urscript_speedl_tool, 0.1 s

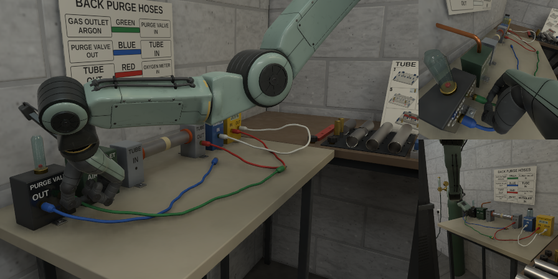R -262 315 688, -40 91 6, 54 18 82, 0, tips 22 46 129, 25 65 131, 8 52 78, -14 50 70. Base. Camera 1207, 0 25 97, 100 1 0

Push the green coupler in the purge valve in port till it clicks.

speedl(in_tool([0.029, 0.002, -0.004, 0.00, 0.00, 0.00]), a=5)
rq_move(255)
set_thumb([0.010, 0.022, -0.021])
set_index([0.010, -0.010, -0.021])
set_middle([0.000, 0.000, -0.010])
set_ring([0.000, 0.000, 0.000])
set_base([0.000, 0.000, 0.00])
